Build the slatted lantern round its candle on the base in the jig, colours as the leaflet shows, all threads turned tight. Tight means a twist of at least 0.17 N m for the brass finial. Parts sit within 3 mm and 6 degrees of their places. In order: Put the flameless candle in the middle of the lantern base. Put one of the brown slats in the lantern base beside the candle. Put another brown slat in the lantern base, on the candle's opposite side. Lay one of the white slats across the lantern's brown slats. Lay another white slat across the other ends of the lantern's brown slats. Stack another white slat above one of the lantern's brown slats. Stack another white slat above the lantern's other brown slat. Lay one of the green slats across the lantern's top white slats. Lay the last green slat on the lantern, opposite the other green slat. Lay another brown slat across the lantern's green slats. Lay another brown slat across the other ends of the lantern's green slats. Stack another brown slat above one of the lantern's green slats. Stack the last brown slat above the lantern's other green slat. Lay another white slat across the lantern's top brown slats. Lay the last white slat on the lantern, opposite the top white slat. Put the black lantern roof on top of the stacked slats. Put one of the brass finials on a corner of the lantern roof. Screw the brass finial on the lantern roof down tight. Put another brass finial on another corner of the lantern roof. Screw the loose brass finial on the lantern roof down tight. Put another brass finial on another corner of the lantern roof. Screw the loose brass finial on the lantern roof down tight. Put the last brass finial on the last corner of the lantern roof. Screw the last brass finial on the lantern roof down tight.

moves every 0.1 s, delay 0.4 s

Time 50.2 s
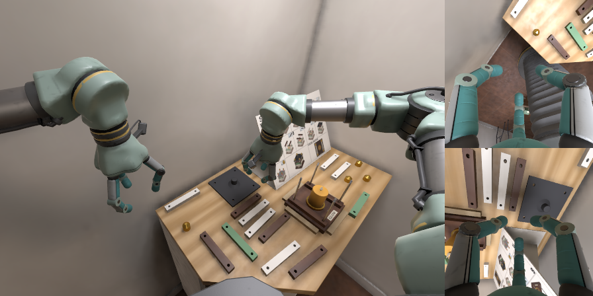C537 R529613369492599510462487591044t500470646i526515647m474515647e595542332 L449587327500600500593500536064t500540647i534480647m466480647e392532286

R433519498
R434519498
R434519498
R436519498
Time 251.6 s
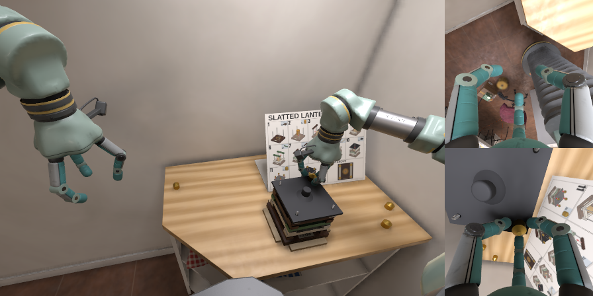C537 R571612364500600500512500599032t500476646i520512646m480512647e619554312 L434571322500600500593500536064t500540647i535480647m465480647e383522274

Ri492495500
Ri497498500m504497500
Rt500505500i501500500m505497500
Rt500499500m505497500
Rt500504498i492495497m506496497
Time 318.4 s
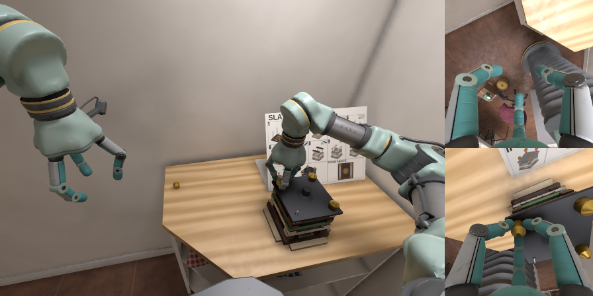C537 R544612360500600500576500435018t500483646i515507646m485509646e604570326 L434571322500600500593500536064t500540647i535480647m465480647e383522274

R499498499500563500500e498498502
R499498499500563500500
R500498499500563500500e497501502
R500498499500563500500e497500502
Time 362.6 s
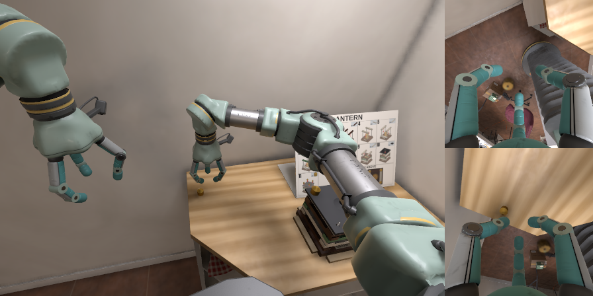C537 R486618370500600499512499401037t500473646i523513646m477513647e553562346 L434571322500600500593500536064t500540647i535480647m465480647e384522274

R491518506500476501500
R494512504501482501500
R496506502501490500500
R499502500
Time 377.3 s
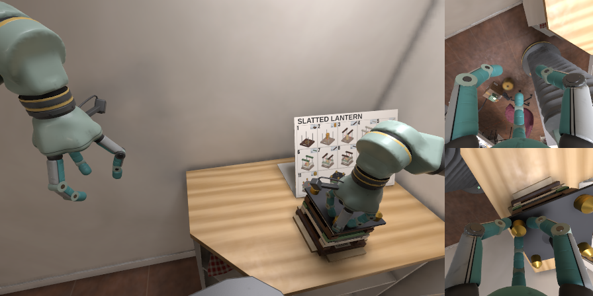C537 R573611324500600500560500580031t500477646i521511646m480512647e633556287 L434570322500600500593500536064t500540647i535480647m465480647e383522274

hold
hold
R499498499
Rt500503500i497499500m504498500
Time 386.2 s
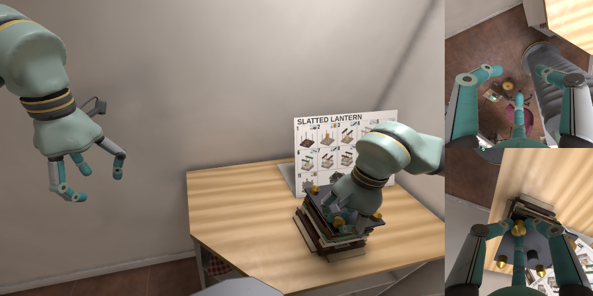C537 R573612325500600499495501600019t500482647i515509647m485509647e633556287 L434571322500600500593500536064t500540647i535480647m465480647e383522274

R499498499500551500500
R499498499500560500500
R499498499500562500500
R499498499500562500500
R499498499500562500500
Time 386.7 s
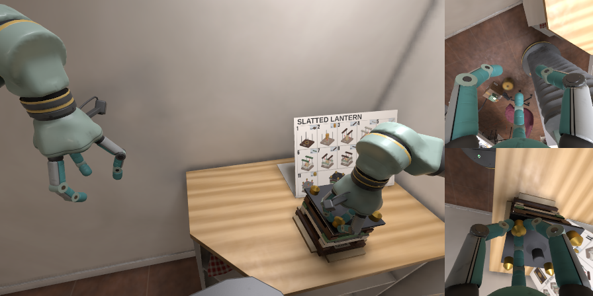C537 R573612325500600500519500598018t500482646i515508646m485508646e633556287 L434571322500600500593500536064t500540647i535480647m465480647e383522274

R499498499500562500500
R499498499500562500500e499504502 Le501500501
R499498499500562500500
R499498499500562500500
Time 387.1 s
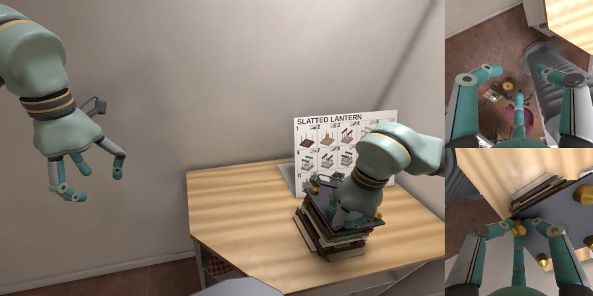C537 R573612325500600500583500555018t500482646i515508646m485508646e633556287 L434571322500600500593500536064t500540647i535480647m465480647e383522274

R500498499500561500500
R500498499500561500500
R500498499500562499500
R499498499500562499500
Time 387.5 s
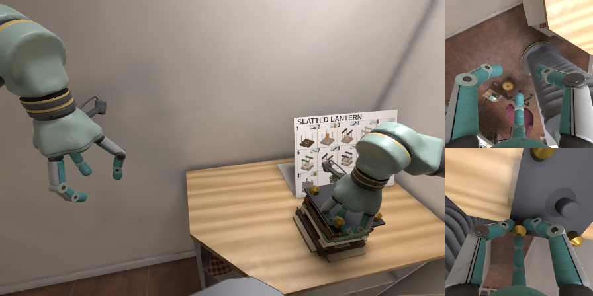C537 R573612324500600500599500489018t500483646i515508646m485508646e633557287 L434571322500600500593500536064t500540647i535480647m465480647e383522274

R500499499500562500500m519491489
R500499499500562500500e499503502
R500498499500562500500
R500498499500562500500
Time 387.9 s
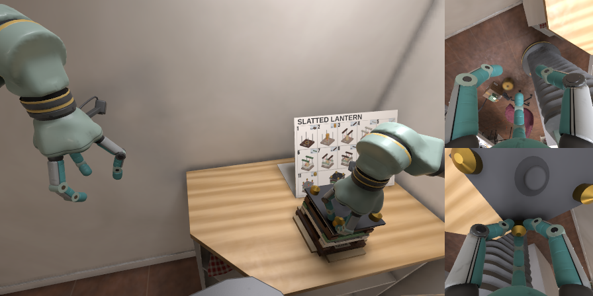C537 R573612324500600500554500416018t500482646i515508646m485508646e633557287 L434571322500600500593500536064t500540647i535480647m465480647e383522274

R500498499500562500500
R500499499500562500500
R500499499499562500500
R500498499499562500500
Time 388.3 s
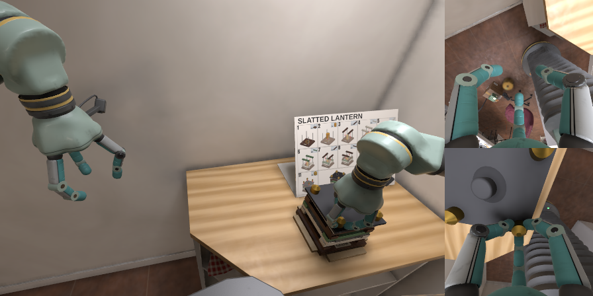C537 R573611325500600500478500402018t500483646i515508646m486509646e633557287 L434570322500600500593500536064t500540647i535480647m465480647e383521274

R500498499500562500500e499503503 Le500501501
R500499499500561499500
R500499498500561500500
R500499498500562500500t500510495i483492491m516492492
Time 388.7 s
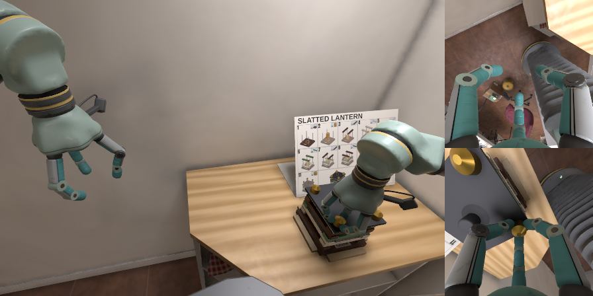C537 R573611325499600500415499447018t500483646i515508646m486509646e633557287 L434570322500600500593500536064t500540647i535480647m465480647e383521274

R499498498500562500500t500508496i485493492m513493493
R499498498500550500500t500509496i484493492m514493493
R499499499500529500500t500511495i482492490m516492491
Rt500512494i482491489m517491490
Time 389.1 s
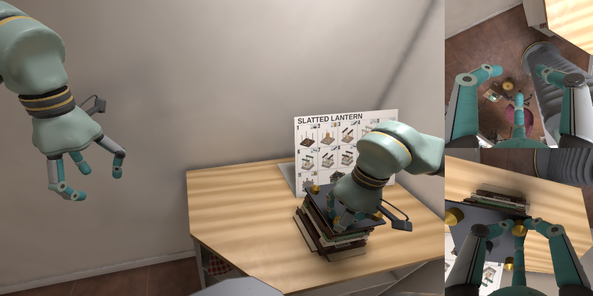C537 R573612325500600500401500513018t500483646i515508646m486509646e633558287 L434570322500600500593500536064t500540647i535480647m465480647e383521274

hold
hold
R500498498500494500500t500509496i486493493m513494494
R500498498500485500500t500503499i495498498m505498498
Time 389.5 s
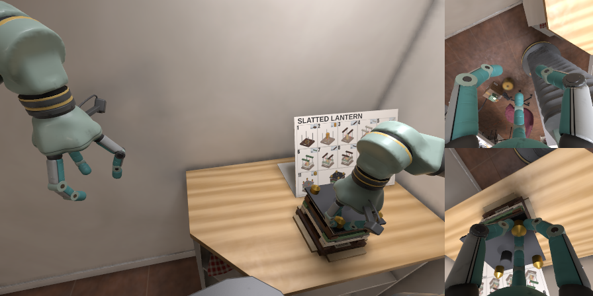C537 R573612325500600500429500570018t500482646i515508646m486509646e633558287 L434570322500600500593500536064t500540647i535480647m465480647e383522274

R500498498500467500500t500499500i501500500m500501500
R499498499500450500500t500498500i502501500m498501500
R499499499500439500500t500497500i503501500m498502500
R499499498500435500500t500496500i503501500m497502500
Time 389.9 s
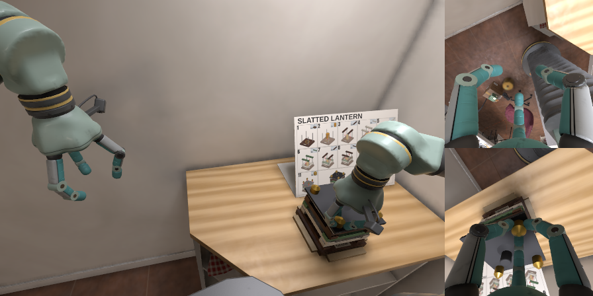C537 R573612325500600500426500568018t500482646i515509646m485508646e633558287 L434570322500600500593500536064t500540647i535480647m465480647e383522274

R500498498500435500500
R500498499501435500500i503501500m497502500
R500498499501435500500
R499499499501435500500t500499500e499501501
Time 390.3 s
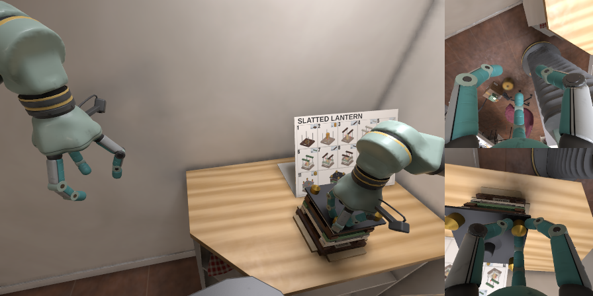C537 R573612325500600500401500511024t500480646i518510647m483510647e633557287 L434570322500600500593500536064t500540647i535480647m465480647e383522274

R499498498500435500500
R500498498500434500500
R500498499500434500500
R500499499501435500500
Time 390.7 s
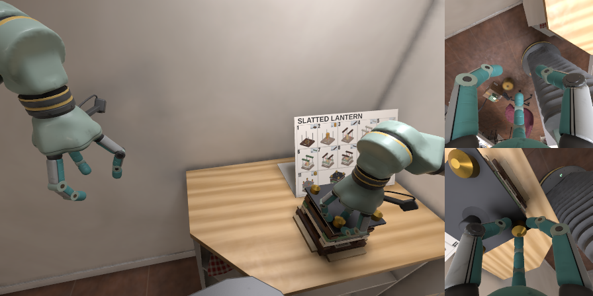C537 R573612325500600500419500442030t500477646i520511647m480512647e633556287 L434570322500600500593500536064t500540647i535480647m465480647e383521274

R499499499501435500500
R499498498501435500500
R499498498500435500500
R500498499500435500500e499502502 Le500501501
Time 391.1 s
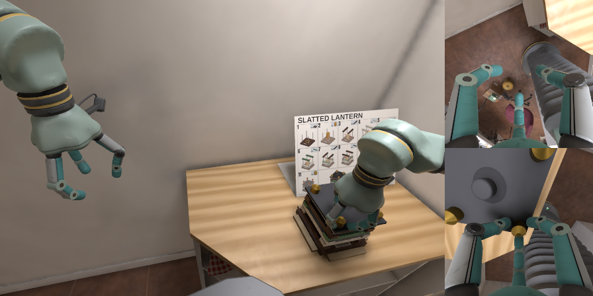C537 R573611324500600500489499401032t500476646i521511647m480512647e633555287 L434569322500600500593500536064t500540647i535480647m465480647e383521274

R500499499500435500500
R500498499501434500500
R500499498500434500500
R500498498500435500500
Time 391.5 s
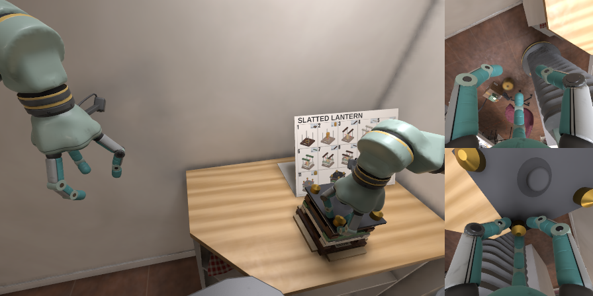C537 R573611324500600500574500432032t500476646i521511647m480512647e633555287 L434570322500600500593500536064t500540647i535480647m465480647e383521274

R499498499500435500500
R499498499500435500500
R499499499500435500500
R500499498500435500500
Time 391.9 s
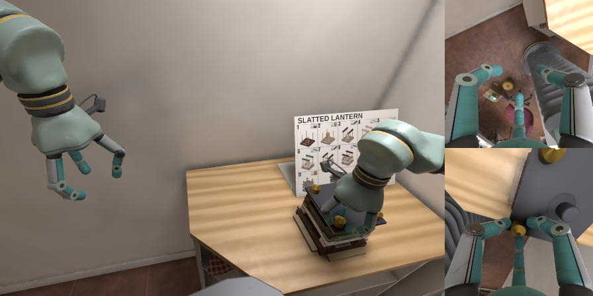C537 R573611324500600500599500510032t500476646i521511647m480512647e633555287 L434570322500600500593500536064t500540647i535480647m465480647e383521274

R500498498500435501500e500502501 Le500500501
R500498499500438501500
R499498499501458500500
R499499499501480500500
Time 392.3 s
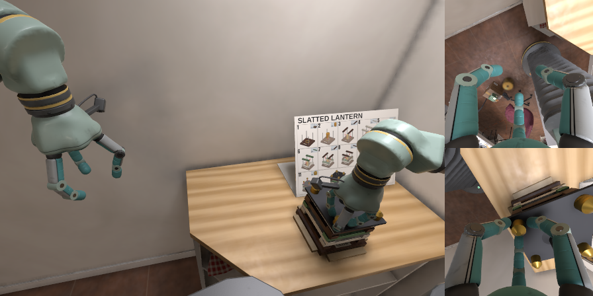C537 R573611324500600500560500580032t500476646i521511647m480512647e633554287 L434570322500600500593500536064t500540647i535480647m465480647e383521274

hold
R500498499500499500500
hold
hold
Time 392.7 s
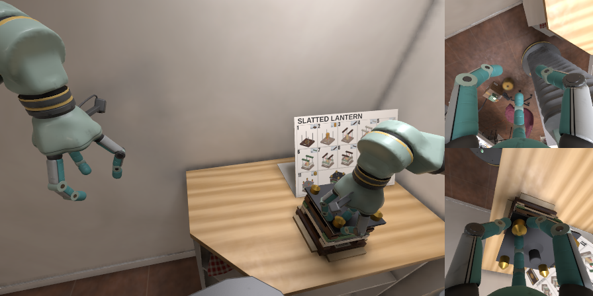C537 R573611324500600500497500600032t500476646i521511647m480512647e633555287 L434570322500600500593500536064t500540647i535480647m465480647e383522274

Rt500504500i496498500m504498500
Rt500510500i495498500m504497500
Rt500504500i495498500m504497500
Rt500505500i495497500m504497500
R499499499t500499500i499500500m504497500
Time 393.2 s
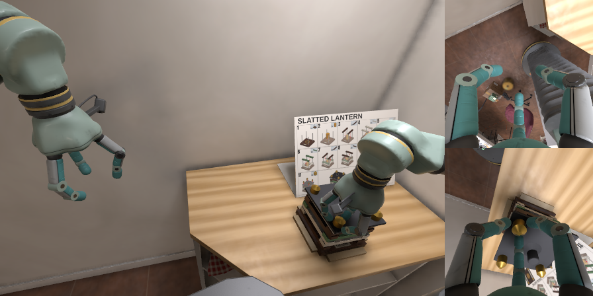C537 R574611324500600500494500600031t500476646i521511647m480512647e633555287 L434570322500600500593500536064t500540647i535480647m465480647e383522274

Rt500506497i493496496m506497497
Rt500512495i486492492m513493493
Rt500513494m512493492
R499498499500504500500
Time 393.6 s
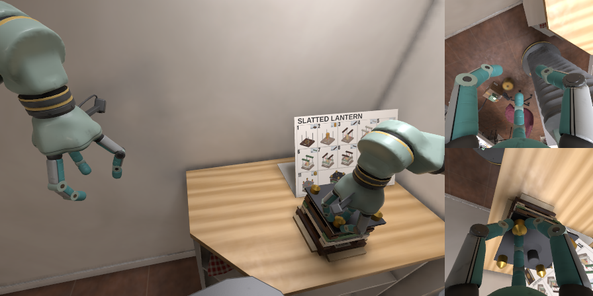C537 R574611324500600500495500600022t500482647i517510648m484509647e633555287 L434570322500600500593500536064t500540647i535480647m465480647e383522274

R499498499500523500500t500511495i487492493
R499498499500545500500
R500498499500560500500m511493494
R500498499500565499500
